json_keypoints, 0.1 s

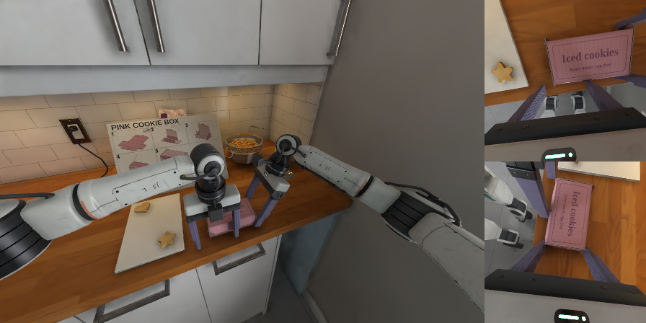R 529 -144 22, -3 42 -91, 99 11 1, 93. L 454 -18 27, 0 0 -100, 11 -99 0, 99. Base. Camera 157 -21 458, 83 -20 -52, -23 -97 0
{"right": {"points": [533.4, -193.9, 131.2, 473.2, -149.9, 21.5, 585.5, -137.8, 22.9]}, "left": {"points": [453.6, -18.1, 146.9, 460.5, -77.6, 27.0, 447.4, 40.8, 26.7]}, "base": [0.0, 0.0, 0.000]}

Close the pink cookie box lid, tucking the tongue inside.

{"right": {"points": [531.9, -192.9, 130.9, 473.0, -150.2, 21.9, 577.0, -135.8, 21.9]}, "left": {"points": [463.0, -16.0, 143.4, 470.7, -75.1, 23.4, 455.0, 43.3, 23.5]}}
